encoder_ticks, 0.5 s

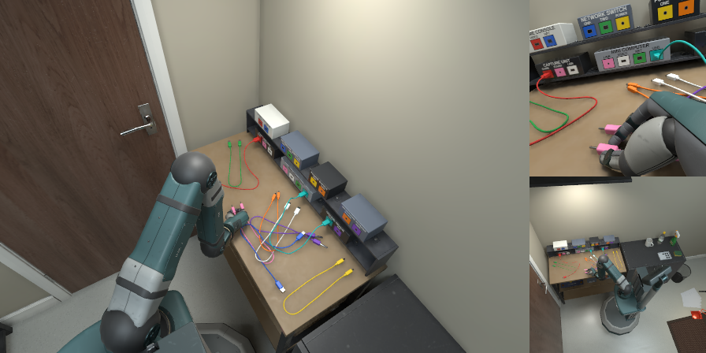R joints 55 52 133 -67 66, 376 -392 12, 78 -17 -60, -21 -98 1, 0, tips 17 36 124, 16 58 125, 7 44 65. Torso joints 619. Base. Camera -216 -138 977, 54 -36 -76, -52 -85 3
2677,2643,3558,1289,2794,0,17,36,124,16,58,125,7,44,65,619,0,0,2048

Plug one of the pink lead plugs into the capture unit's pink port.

2678,2753,3533,1080,2913,1,16,42,122,16,54,124,7,44,65,619,0,0,2048
